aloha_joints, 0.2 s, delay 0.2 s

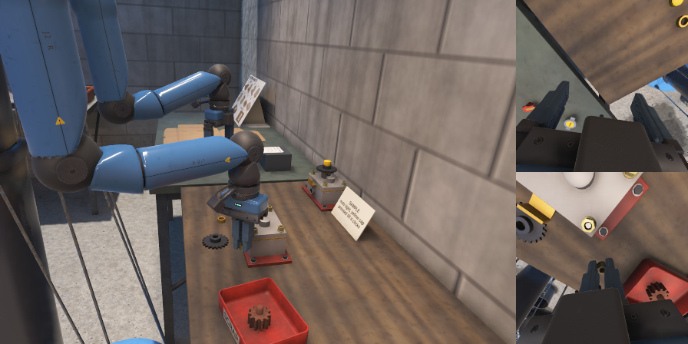R joints -20 -4 97 0 -92 -31, 394 -104 78, 1 0 -100, 77 -64 0, 12. L joints 23 -1 111 0 -109 -67, 395 347 171, 0 0 -100, -70 -71 0, 94. Torso joints 823. Base. Camera 257 -781 517, 22 91 -36, 97 -22 4
[0.397, -0.023, 1.932, 0.002, -1.905, -1.177, 1.00, -0.341, -0.066, 1.685, 0.000, -1.614, -0.536, 0.13, 0.823, 0.000, 0.000, 0.000]

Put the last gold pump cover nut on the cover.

[0.397, -0.023, 1.933, 0.002, -1.906, -1.177, 1.00, -0.469, 0.027, 1.679, 0.002, -1.702, -1.306, 0.00, 0.823, 0.000, 0.000, 0.000]
